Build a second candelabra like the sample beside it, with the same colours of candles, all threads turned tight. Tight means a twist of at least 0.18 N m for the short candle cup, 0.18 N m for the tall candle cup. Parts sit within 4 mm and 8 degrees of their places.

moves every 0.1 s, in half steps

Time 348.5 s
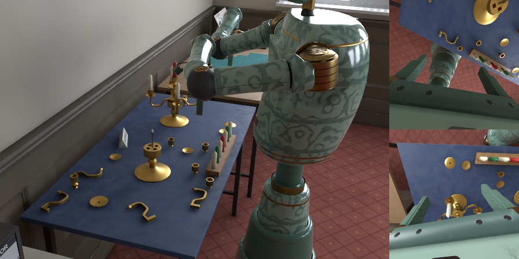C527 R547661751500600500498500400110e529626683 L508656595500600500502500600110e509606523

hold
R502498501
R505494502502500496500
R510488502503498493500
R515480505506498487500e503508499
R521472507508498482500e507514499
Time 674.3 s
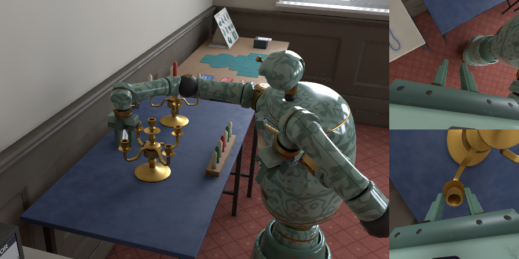C527 R436708615501600500599499483043e497658653 L550657483476590537584500554026e613657445

R500500500498378499500
R500498500500378500500
R500498500500378500500
R502498501500378500500
R502498501498380499500
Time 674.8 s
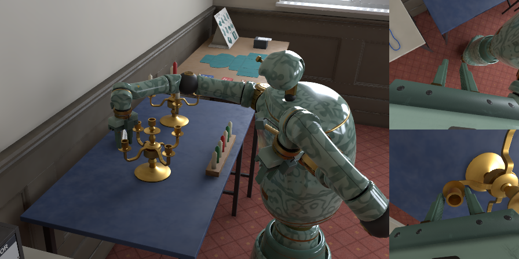C527 R436708615500600500559500580043e497655653 L550657483476590537584500554026e613657445

R502498501498380499500
R500498500498378499500
R500498500500378500500
R500500500500380500500
R502500501500378500500
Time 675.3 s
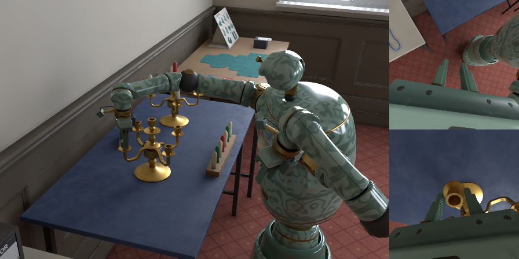C527 R436708615500600500456500590043e497653653 L550657483476590537584500554026e613657445

R502498501499380497500
R502498501498378499500
R500500500498378499500
R502500501498378499500
R501498503500380500500
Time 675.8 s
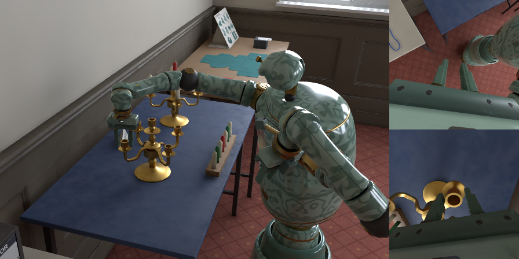C527 R436708615501600500400501502043e498651653 L550657483476590537584500554026e613657445

R502498501500378500500
R500498500500378500500
R500498500499378497500
R500498500499378497500
R502500501499386497500
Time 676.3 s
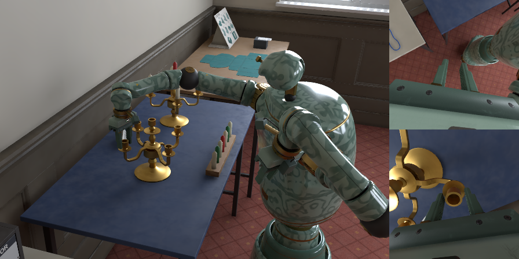C527 R436708615501600500452500412043e498649652 L550657483476590537584500554026e613657445

R502498501500428500500
R502498501500472500500
hold
R500500500500500500500
R500500500500500500460
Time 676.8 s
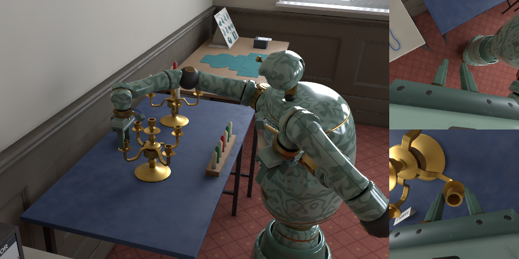C527 R436708615501600500473500404043e498649652 L550657483476590537584500554026e613657445

R500498500500500500460
R502498501500500500468
hold
R502498501500508500500
R502498501502548501500
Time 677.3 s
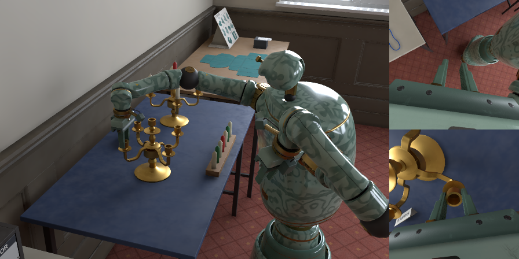C527 R436708615501600500468500405030e498649652 L550657483476590537584500554026e613657445

R500498500502592501500
R500498500502614501500
R500498500502618501500
R500498500504620502500
R500498500504620502500e499510502
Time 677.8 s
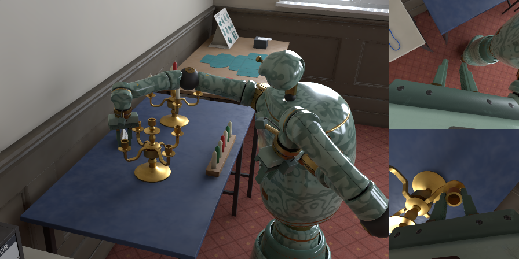C527 R436708615501600499402500478030e498650653 L550657483476590537584500554026e613657445

R500498500504618502500
R500498500502620501500
R500498500502620501500
R498498499502618501500
R498498499502620501500
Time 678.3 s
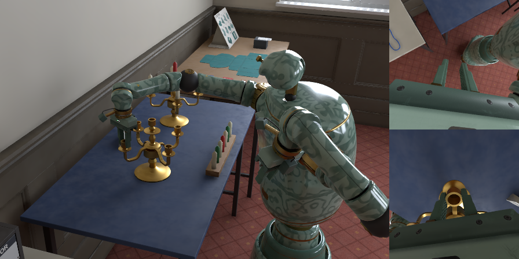C527 R437708615501600500434501575030e497652653 L550657483476590537584500554026e613656445

R498498499502618501500
R498498499502620501500
R498498499501620503500
R498500499503618503500
R497500501504620502500
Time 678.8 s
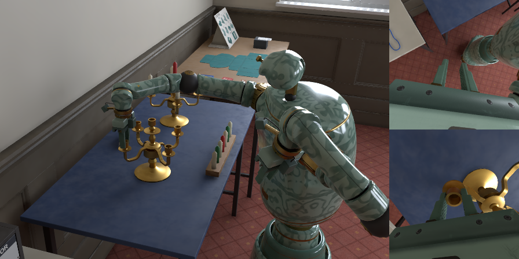C527 R437708615500600499535501594030e497654654 L550657483476590537584500554026e613656445

R497500501504618502500
R497500501504618502500
R497500501504618502500
R499500502504620502500
R499500502504620500500
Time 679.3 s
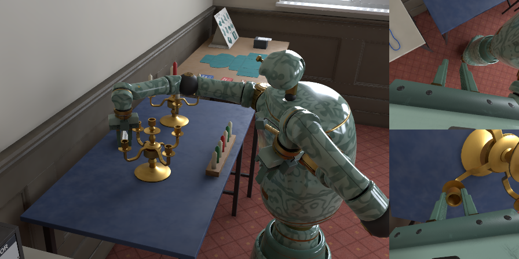C527 R436708615500600500599500514030e497656654 L550657483476590537584500554026e613656445

R499500502503620499500
R500500500503620499500
R500500500502620501500
R500500500502620501500
R500500500502612501500
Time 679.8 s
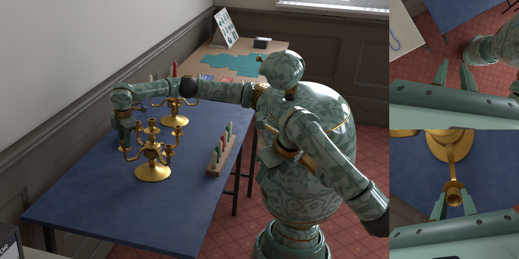C527 R436708615500600500560500420030e497659653 L550657483476590537584500554026e613656445

R500500500502580501500
R500500500502544501500e499512497
R502500501502522501500
R502500501502514501500
hold
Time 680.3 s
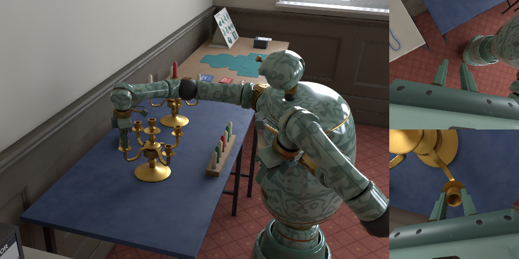C527 R436708615501600500530500405030e497661653 L550657483476590537584500554026e613657445

hold
R500500500502500501514
hold
hold
R502498501500500500500
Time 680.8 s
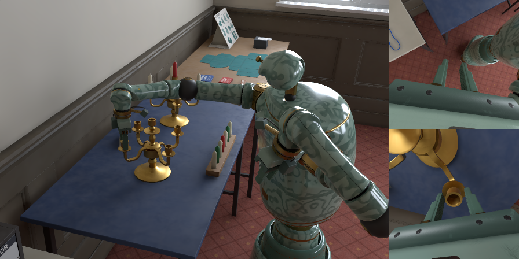C527 R436709615501600501530500405044e497661653 L550657483476590537584500554026e613657445

R502498501500492500500
R502498501500452500500
R500498500500410500500
R500498500498388499500
R502500501498384499500
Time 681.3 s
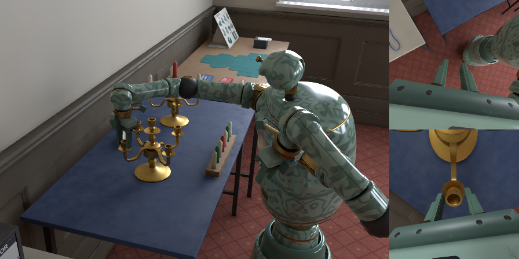C527 R436709615501600500581500441044e497659653 L550657483476590537584500554026e613657445

R501498503500382500500
R500498500500380500500
R500498500500382500500
R500500500498382499500
R502498501498382499500
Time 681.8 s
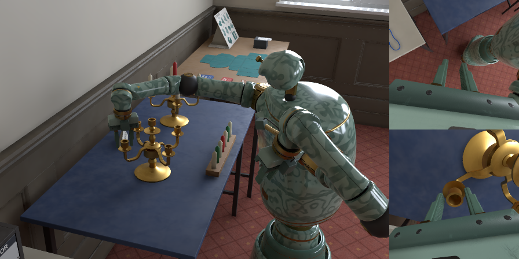C527 R436709615500600500591500542044e497657654 L550657483476590537584500554026e613657445

R502500501500382500500
R500498500500382500500
R500498500500382500500
R502498501498384499500
R502500501498382499500
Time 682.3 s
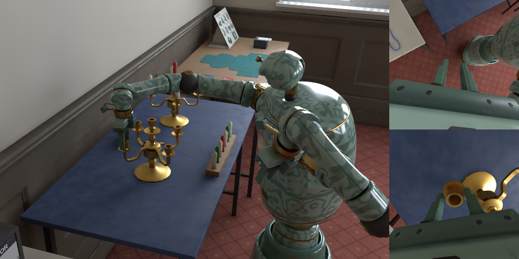C527 R436709615500600500508500600044e497654654 L550657483476590537584500554026e613657445

R500500500500382500500
R500498500500382500500
R502498501501382498500
R502498501498382499500
R500498500498382499500
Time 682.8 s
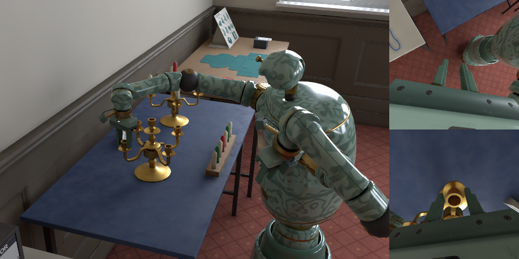C527 R436708615500600500416500555044e497652653 L550657483476590537584500554026e613657445

R501500503500384500500
R502500501500382500500
R502500501499382497500
R500498500499382497500
R500498500498382499500
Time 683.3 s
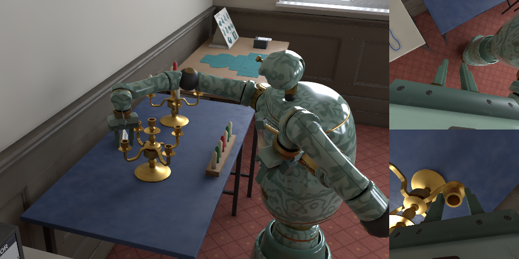C527 R436709615501600500411501454044e498650652 L550657483476590537584500554026e613657445

R502498501498382499500
R502498501500390500500
R500498500500430500500
R500498500500474500500
R502500501500496500500
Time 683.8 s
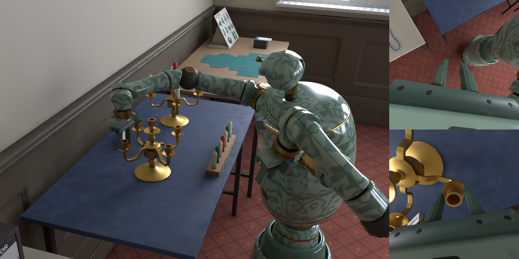C527 R436708615501600500456500410044e498649652 L550657483476590537584500554026e613657445

R502500501
R502500501500500500460
R500498500500500500460
R500498500500500500460
R500498500500500500490
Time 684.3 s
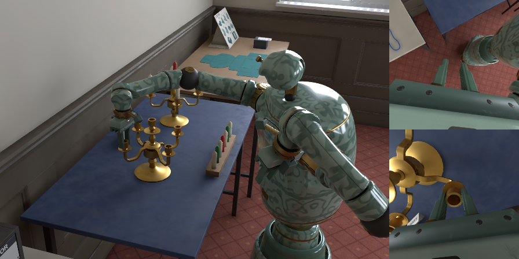C527 R436709615500600500456500410030e498649652 L550657483476590537584500554026e613657445

R500498500500508500490
R500498500500546500490
R500498500502590501500
R500498500502612501500
R500498500502616501500
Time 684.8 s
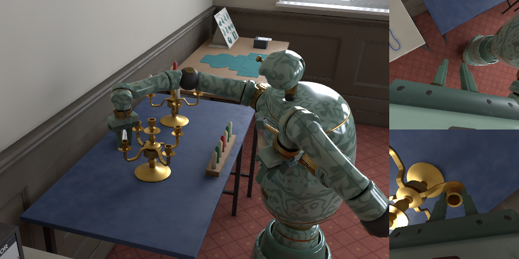C527 R436709615501600500412500453030e498650652 L550657483476590537584500554026e613657445

R500498500502616501500
R499498502502618501500
R499498502502618501500
R499498502502618501500e499510502
R499498502502616501500
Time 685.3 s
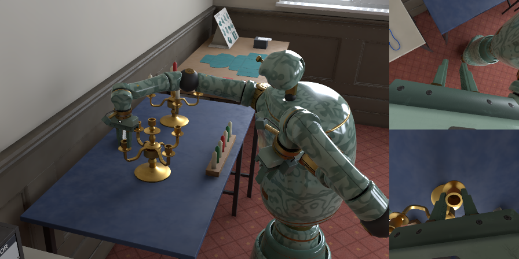C527 R436709615501600500415501552030e497652653 L550657483476590537584500554026e613657445

R497498501501616503500
R497498501501616503500
R497498501501618503500
R497498501501616503500
R497498503501618503500
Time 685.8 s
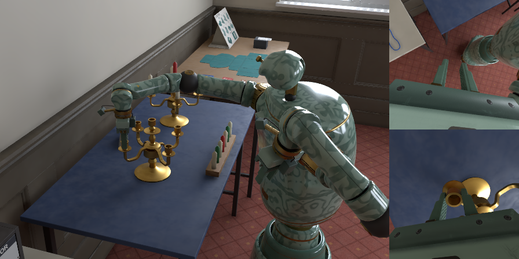C527 R437709615501600499502501600030e497654654 L550657483476590537584500554026e613657445

R497498503504616502500
R497498503504616502500
R497498503504618502500
R497498503504618502500
R498498504504616502500
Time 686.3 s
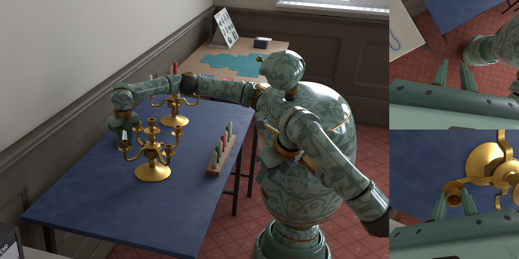C527 R436709615500600499587500549030e497656654 L550657483476590537584500554026e613657445

R498498504502616501500
R498498504502616501500
R498498504502618501500
R499498502502618501500
R498498499501612498500e497516492
